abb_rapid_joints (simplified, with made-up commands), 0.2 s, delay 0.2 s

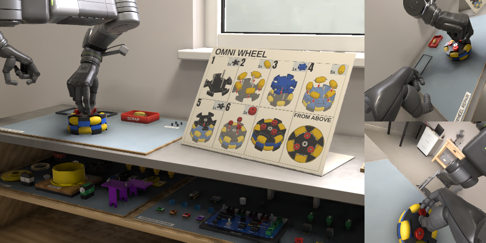R joints 92 15 -107 70 -62 100 42, 438 -101 81, 0 -1 -100, -98 -21 0, 13, tips 15 31 124, 24 61 125, 6 59 125, -10 43 56, -22 41 51. L joints 56 55 -58 128 51 -73 37, 423 154 136, -1 0 -100, -87 49 0, 14, tips 17 -27 106, 17 -67 108, 6 -44 74, -10 -40 66, -21 -39 60. Torso joints 252. Base. Camera -662 -1024 361, 86 47 -22, 48 -88 -1
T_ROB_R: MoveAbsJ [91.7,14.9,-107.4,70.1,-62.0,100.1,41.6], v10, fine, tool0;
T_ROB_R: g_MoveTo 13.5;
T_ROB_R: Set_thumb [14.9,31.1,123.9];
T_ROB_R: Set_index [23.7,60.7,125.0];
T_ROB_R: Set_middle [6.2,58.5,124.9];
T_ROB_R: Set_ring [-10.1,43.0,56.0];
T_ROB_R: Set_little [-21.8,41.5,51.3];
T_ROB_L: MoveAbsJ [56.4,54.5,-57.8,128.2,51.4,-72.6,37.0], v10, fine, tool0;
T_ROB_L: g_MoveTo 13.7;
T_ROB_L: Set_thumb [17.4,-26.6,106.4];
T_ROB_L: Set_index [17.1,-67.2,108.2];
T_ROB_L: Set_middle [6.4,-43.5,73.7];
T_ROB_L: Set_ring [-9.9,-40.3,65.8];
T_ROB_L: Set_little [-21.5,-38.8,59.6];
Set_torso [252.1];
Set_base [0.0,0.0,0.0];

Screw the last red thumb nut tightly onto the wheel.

T_ROB_R: MoveAbsJ [89.7,30.0,-103.3,79.6,-53.2,76.9,80.2], v400, fine, tool0;
T_ROB_R: g_MoveTo 0.0;
T_ROB_R: Set_thumb [17.4,44.0,119.9];
T_ROB_R: Set_index [22.7,53.9,122.9];
T_ROB_R: Set_middle [6.1,52.4,122.8];
T_ROB_R: Set_ring [-10.2,43.3,55.8];
T_ROB_R: Set_little [-21.4,41.5,51.3];
T_ROB_L: MoveAbsJ [56.3,54.5,-57.9,128.2,51.4,-72.5,37.1], v10, fine, tool0;
T_ROB_L: g_MoveTo 13.5;
T_ROB_L: Set_thumb [17.3,-26.7,106.3];
T_ROB_L: Set_index [17.0,-67.1,108.1];
T_ROB_L: Set_middle [6.4,-43.6,73.8];
T_ROB_L: Set_ring [-9.9,-40.4,65.9];
T_ROB_L: Set_little [-21.2,-38.7,59.6];
Set_base [-0.1,-0.1,0.0];
